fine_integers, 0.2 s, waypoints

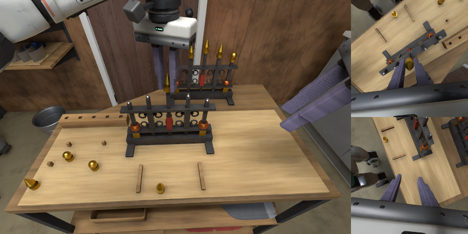R 374 -254 292, 17 29 -94, 86 -51 0, 47. L 528 -2 268, 0 -1 -100, 44 90 -1, 25. Base. Head -3 46. Camera 150 -4 531, 69 -4 -72, -5 -100 0
37375,-25435,29172,-25497,-14564,-4452,4735,52840,-233,26802,7087,30599,-141,2464,0,0,0,-528,8013

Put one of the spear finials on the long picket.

37374,-25442,29180,-25495,-14556,-4453,4735,52908,-238,26703,9972,29801,-143,3464,-18,-3,1,-501,8008
